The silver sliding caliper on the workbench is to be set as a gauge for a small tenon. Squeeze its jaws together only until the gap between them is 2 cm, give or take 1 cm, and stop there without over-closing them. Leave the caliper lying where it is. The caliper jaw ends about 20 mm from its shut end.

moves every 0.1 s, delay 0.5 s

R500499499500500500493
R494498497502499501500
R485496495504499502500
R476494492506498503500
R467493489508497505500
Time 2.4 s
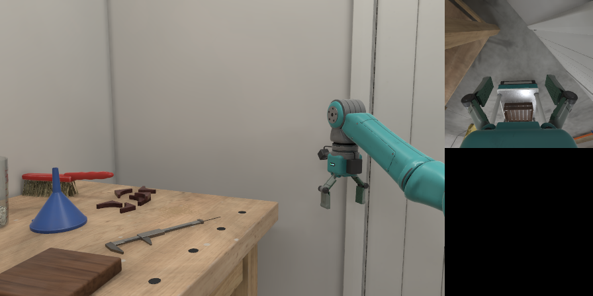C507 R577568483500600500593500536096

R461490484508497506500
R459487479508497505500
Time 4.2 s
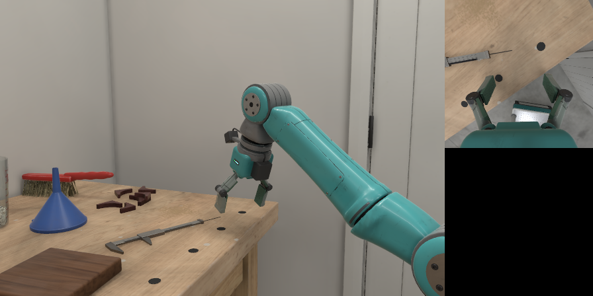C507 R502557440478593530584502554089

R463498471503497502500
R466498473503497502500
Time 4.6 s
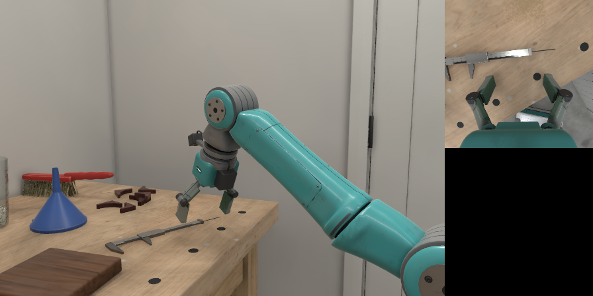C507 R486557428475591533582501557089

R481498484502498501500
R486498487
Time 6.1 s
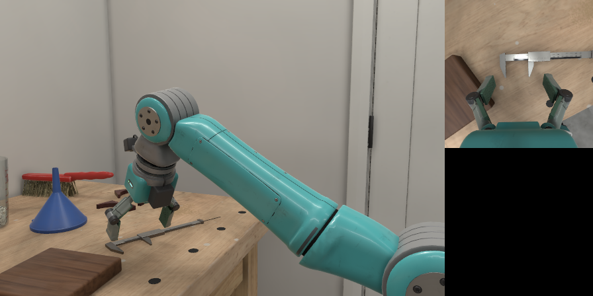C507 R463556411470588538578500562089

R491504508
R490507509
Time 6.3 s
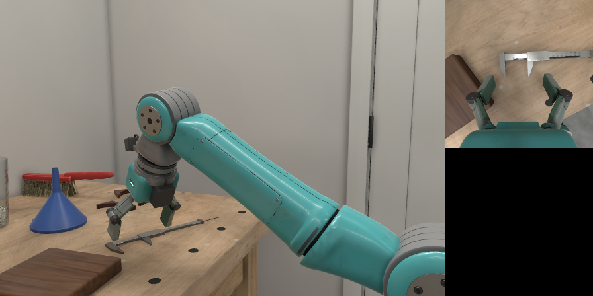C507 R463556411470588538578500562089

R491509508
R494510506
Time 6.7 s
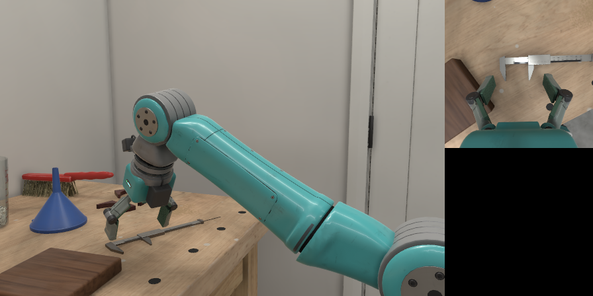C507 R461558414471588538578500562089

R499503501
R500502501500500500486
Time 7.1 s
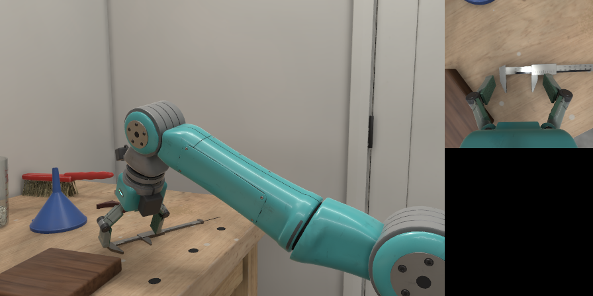C507 R457562417471588538578500562089

R501497497
R501499497500500501494
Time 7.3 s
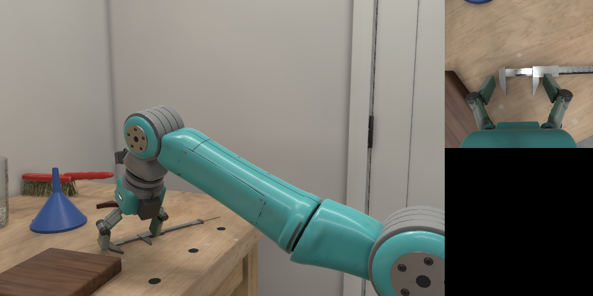C507 R457564417470588537578500562089

R500498496
R499498496500500500492
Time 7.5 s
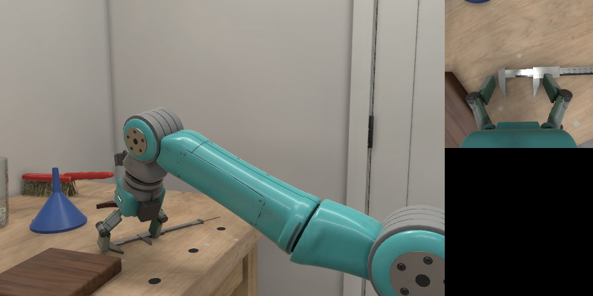C507 R457563417470588538578500562074

R498497496
R499498496500500500492
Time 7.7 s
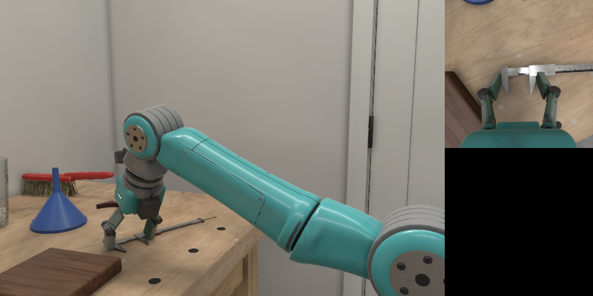C507 R457563417470588538578500562066

R498497496
R498498497
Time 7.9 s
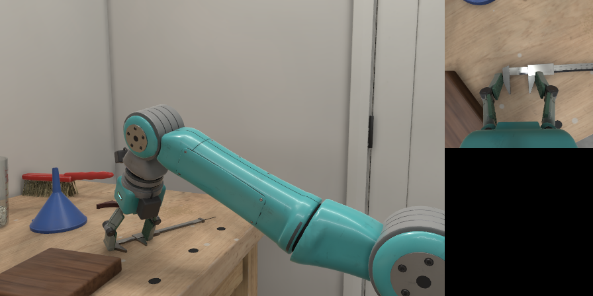C507 R457563417470588538578500562062

R498497497
R499497496
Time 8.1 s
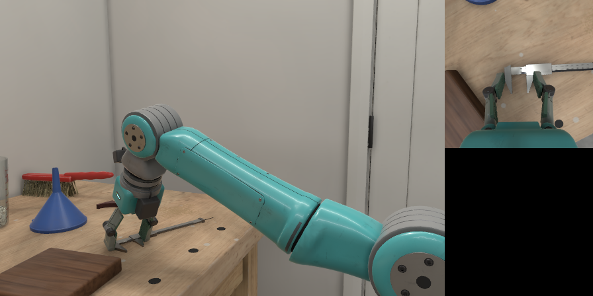C507 R456562416470588538578500562055

hold
hold
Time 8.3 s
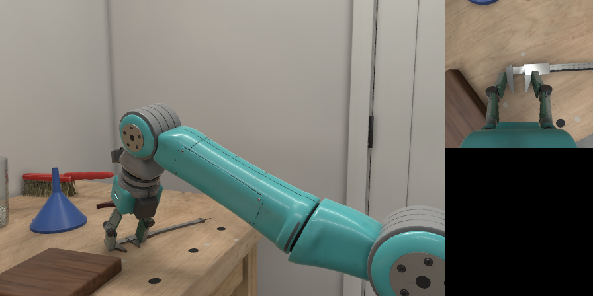C507 R455562415470588538578500562048

hold
R501498500500500500514
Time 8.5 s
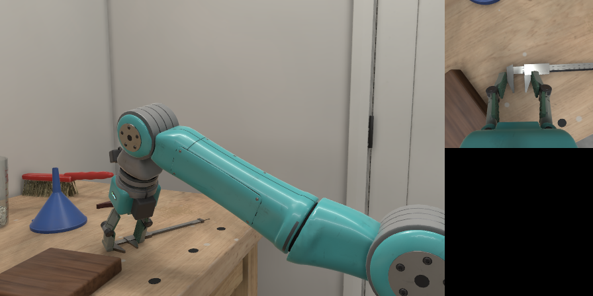C507 R455562415470588538578500562048

hold
hold
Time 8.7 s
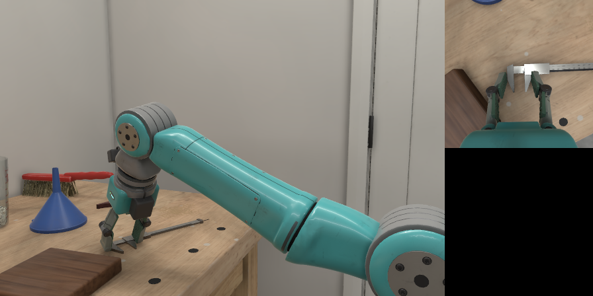C507 R455562414470588538578500562048

hold
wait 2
R502497499500500500514
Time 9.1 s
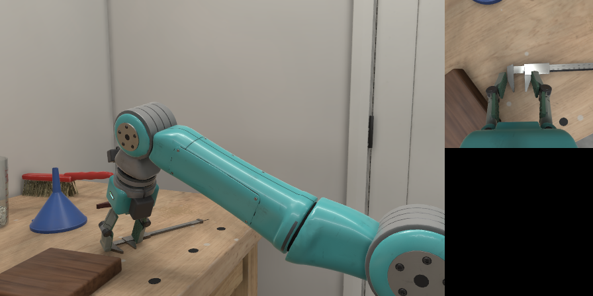C507 R454562414470588538578500562048

R502495499
R503490497500500500520
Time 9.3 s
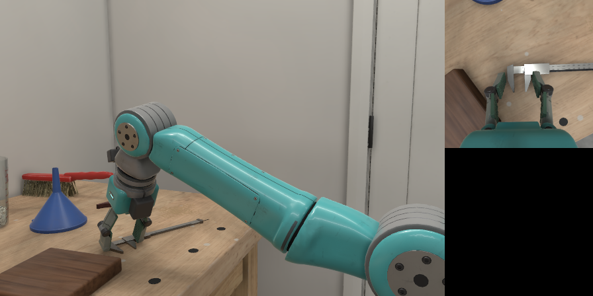C507 R454562414470588538578500562062

R505482494
R509475490500500500513
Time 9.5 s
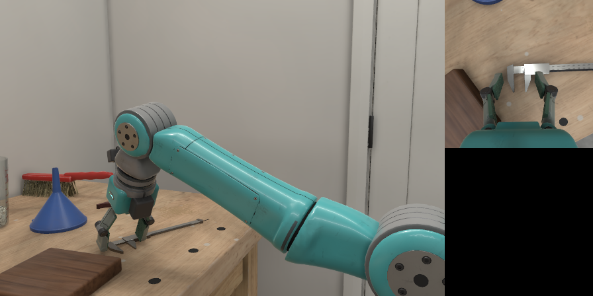C507 R454562414470588538578500562062

R512471486
R513471485
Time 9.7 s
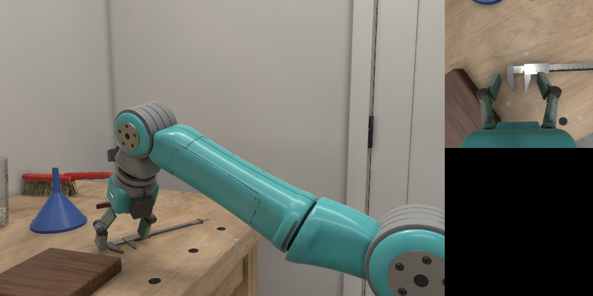C507 R455561414470588538578500562076

R512473485
R510478487
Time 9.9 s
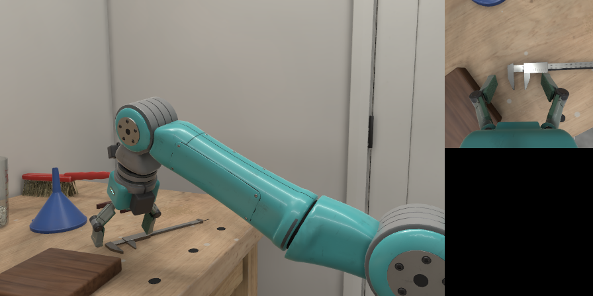C507 R456558413470588538578500562090

R507485491
R504491495
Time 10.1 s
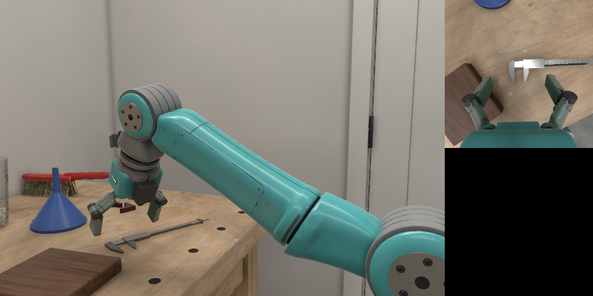C507 R458552410470588538578500562096

R502495498
hold
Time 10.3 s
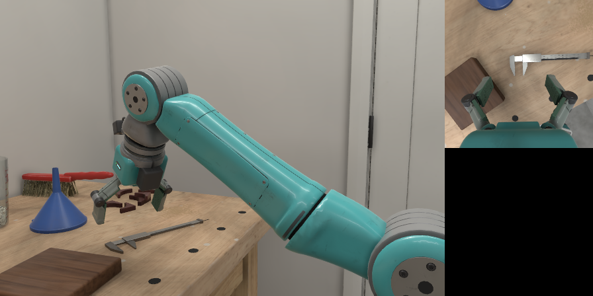C507 R461546407470588538578500562096

hold
hold
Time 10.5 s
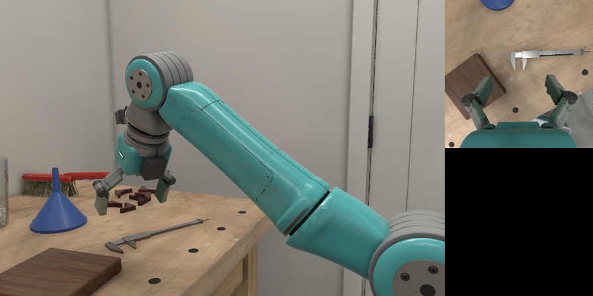C507 R462543405470588538578500562096

hold
R501498499
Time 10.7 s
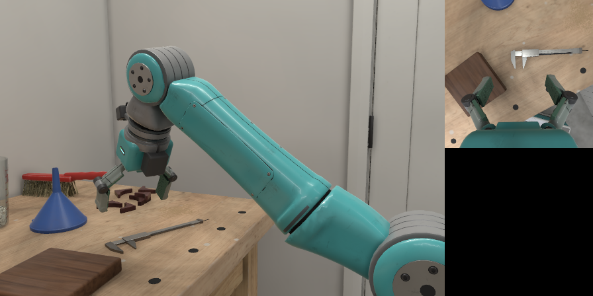C507 R462542404470588538578500562096

R501497499
hold
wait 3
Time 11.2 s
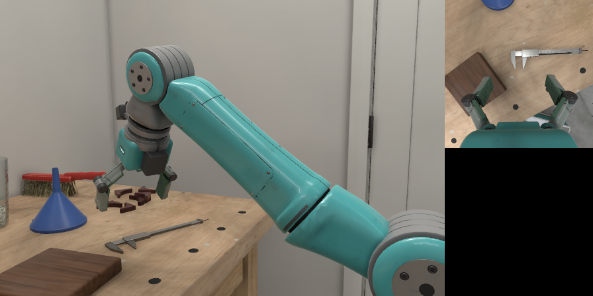C507 R462542404471588538578500562096

hold
hold
